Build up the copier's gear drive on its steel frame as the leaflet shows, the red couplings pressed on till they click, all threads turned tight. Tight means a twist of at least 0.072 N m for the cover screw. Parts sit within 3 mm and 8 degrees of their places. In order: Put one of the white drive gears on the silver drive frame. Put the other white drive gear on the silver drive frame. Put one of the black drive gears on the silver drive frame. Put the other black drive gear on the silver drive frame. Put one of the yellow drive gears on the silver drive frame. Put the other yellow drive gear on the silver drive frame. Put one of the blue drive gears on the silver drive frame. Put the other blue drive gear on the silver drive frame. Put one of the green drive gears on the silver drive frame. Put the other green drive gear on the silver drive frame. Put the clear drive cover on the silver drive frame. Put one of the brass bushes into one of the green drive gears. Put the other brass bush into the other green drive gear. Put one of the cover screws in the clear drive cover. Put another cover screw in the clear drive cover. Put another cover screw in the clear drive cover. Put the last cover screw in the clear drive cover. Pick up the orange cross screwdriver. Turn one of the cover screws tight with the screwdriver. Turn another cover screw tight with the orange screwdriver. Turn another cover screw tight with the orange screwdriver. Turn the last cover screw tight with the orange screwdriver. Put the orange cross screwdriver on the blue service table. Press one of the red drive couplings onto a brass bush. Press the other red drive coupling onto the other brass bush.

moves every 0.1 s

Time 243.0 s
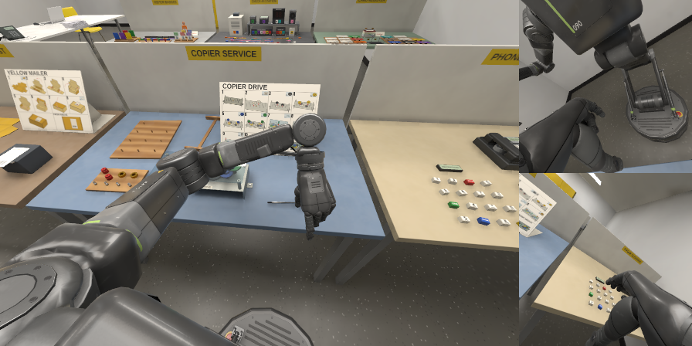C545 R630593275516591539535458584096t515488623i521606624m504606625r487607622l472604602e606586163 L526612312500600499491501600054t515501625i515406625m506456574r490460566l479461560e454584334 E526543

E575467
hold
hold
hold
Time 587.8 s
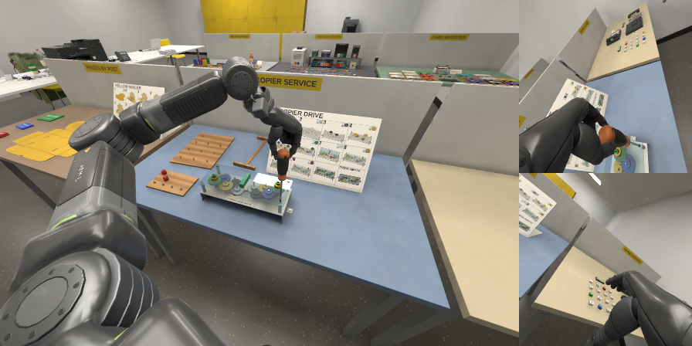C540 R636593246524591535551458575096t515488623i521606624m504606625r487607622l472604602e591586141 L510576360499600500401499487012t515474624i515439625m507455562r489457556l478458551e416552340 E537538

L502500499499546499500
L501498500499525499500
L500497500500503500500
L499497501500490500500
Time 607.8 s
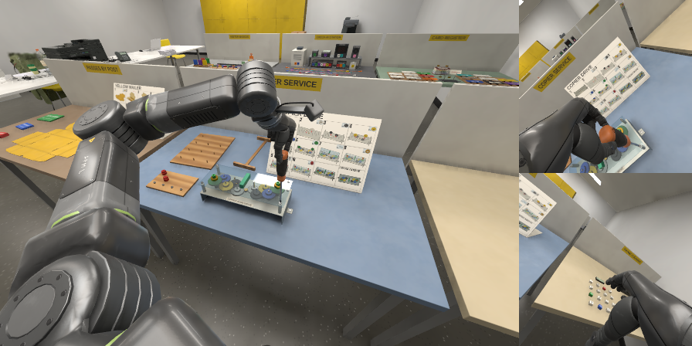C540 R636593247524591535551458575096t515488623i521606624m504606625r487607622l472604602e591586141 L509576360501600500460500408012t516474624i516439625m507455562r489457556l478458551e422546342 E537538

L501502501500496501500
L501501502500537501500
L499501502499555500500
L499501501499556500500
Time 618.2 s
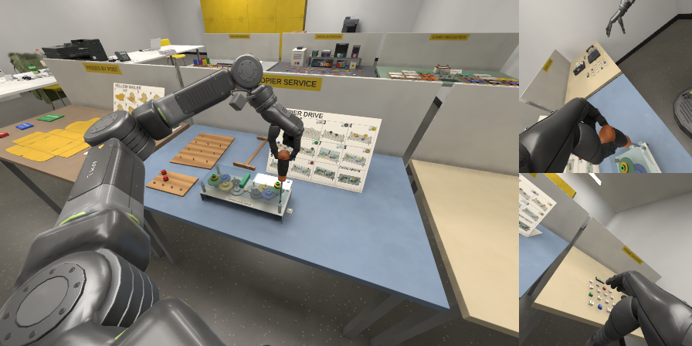C540 R636593246524591535551458575096t515488623i521606624m504606625r487607622l472604602e590586141 L511577359500600500405500530012t516474624i516439625m507455562r489457556l478458551e421552342 E537538

L500499500500498500500
L500497500500495500500
L500497501500490500500
L500497501500484500500
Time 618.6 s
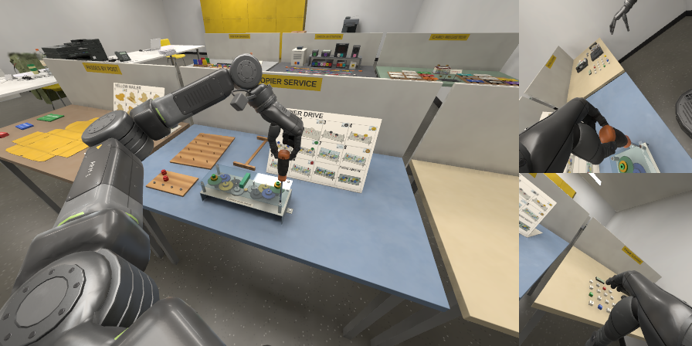C540 R636593246524591535551458575096t515488623i521606624m504606625r487607622l472604602e590586141 L511576359500600500403500523012t516474624i516439625m507455562r489457556l478458551e420551341 E537538

L499499501500475500500
L498499501500466500500
L498500501500457500500
L498500501500451500500t500490497e493491494
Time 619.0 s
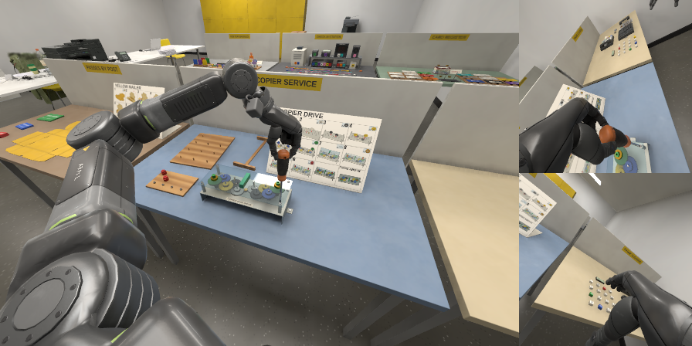C540 R636593246524591535551458575096t515488623i521606624m504606625r487607622l472604602e591586141 L510576360500600500402500478012t516474624i516439625m507455562r489457556l478458551e414550339 E537538

L498500501499447500500
L498500501499445500500
L499501501500444500500
L499502500500441501500e536483513
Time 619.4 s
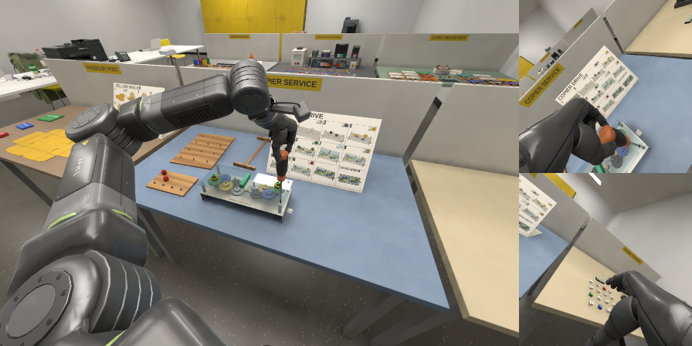C540 R636593247524591535551458575096t515488623i521606624m504606625r487607622l472604602e591586141 L509576360500600500444500417012t516474624i516439625m507455562r489457556l478458551e418547340 E537538

L499502500500457501500
L500502501500500501500
L501501501499539501500
L499501501499555500500
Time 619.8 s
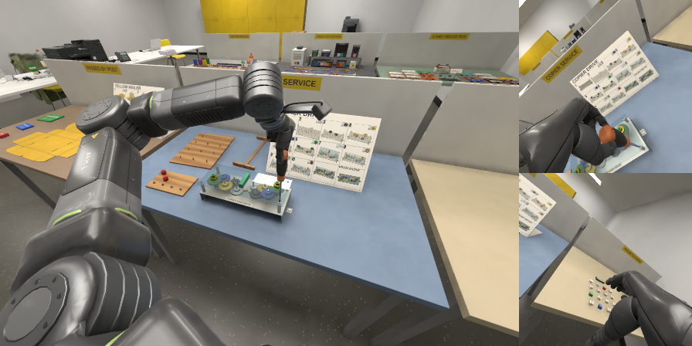C540 R636593246524591535551458575096t515488623i521606624m504606625r487607622l472604602e590586141 L509576360499600500453500412012t515474624i516439625m507455562r489457556l478458551e420545341 E537538

L500501501500557500500
L502501501500556499500
L503501500499554499500e496506500
L503501500499554500500
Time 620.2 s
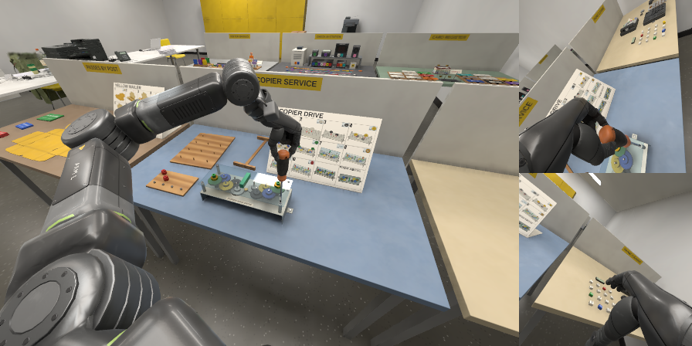C540 R636593246524591535551458575096t515488623i521606624m504606625r487607622l472604602e591586141 L510576360499600500405500469012t516474624i516439625m507455562r489457556l478458551e414550339 E537538

L502501499500554500500
L501500499499545499500
L501498500499525499500
L500497501499504500500
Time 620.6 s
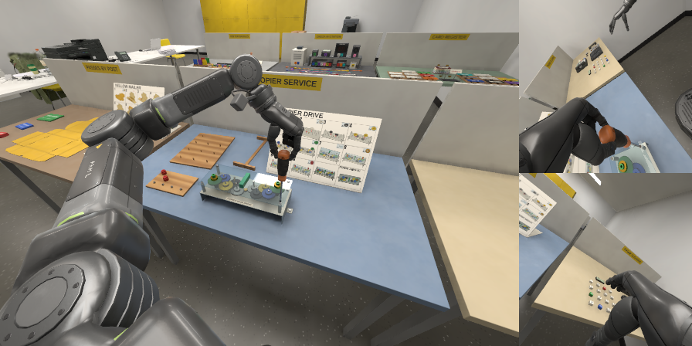C540 R636593246524591535551458575096t515488623i521606624m504606625r487607622l472604602e590586141 L511577359500600500404500527012t516474624i516439625m507455562r489457556l478458551e420551342 E537538

L500497500500491500500
L499497500500481500500
L498499501500471500500e485496493
L498500502500462500500
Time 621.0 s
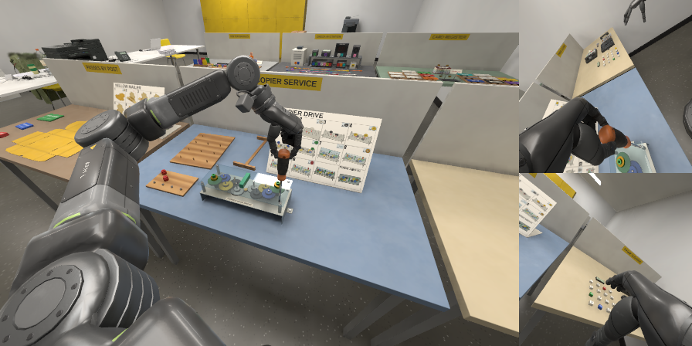C540 R636593246524591535551458575096t515488623i521606624m504606625r487607622l472604602e591586141 L510576360500600500400500503012t515474624i516439625m507455562r489457556l478458551e417550340 E537538

L498500501500455500500
L498501501500450500500
L498501501500447500500e505490501
L499500501500445500500
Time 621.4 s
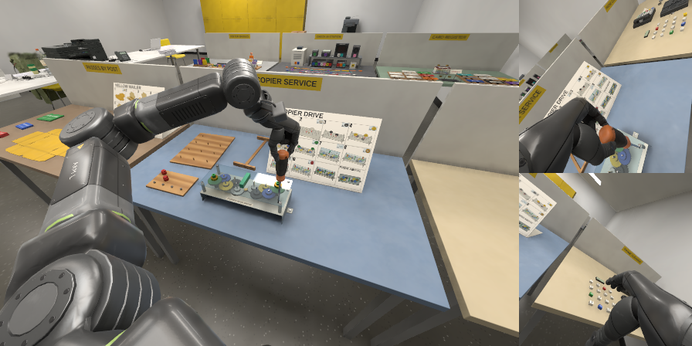C540 R636593246524591535551458575096t515488623i521606624m504606625r487607622l472604602e591586141 L510577360500600500420500440012t515474624i516439625m507455562r489457556l478458551e414548339 E537538

L499500501500443500500
L499501500500441500500e537483513
L499500500500469500500
L501500501500514501500
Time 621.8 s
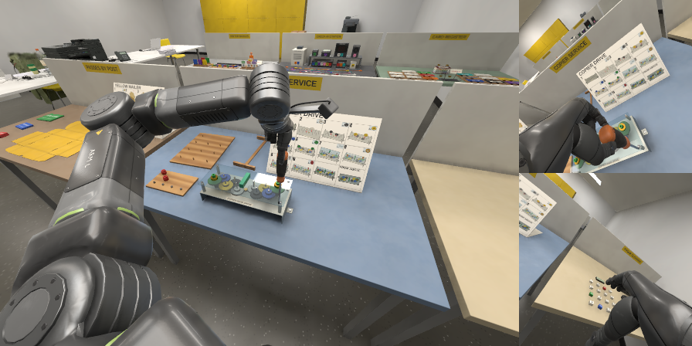C540 R636593246524591535551458575096t515488623i521606624m504606625r487607622l472604602e590586141 L509577360501600500476500403012t515474624i516439625m507455562r489457556l478458551e424542342 E537538

L500500502499547501500
L500500501500556500500
L501499501500555499500e479511491
L503499500500554499500
